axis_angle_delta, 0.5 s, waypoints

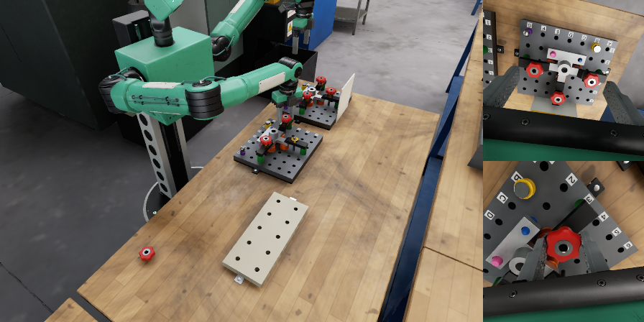R 503 194 107, 0 0 -100, 44 90 0, 44. L 386 453 285, 0 -1 -100, -18 98 0, 110. Base. Camera 1071 -683 824, -50 54 -67, 75 66 -4

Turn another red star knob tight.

right position: 0.0 0.0 0.1; rotation: 0.00 0.00 -1.00 63.5; gripper: 3.4
base: 0.0 0.0 0.0
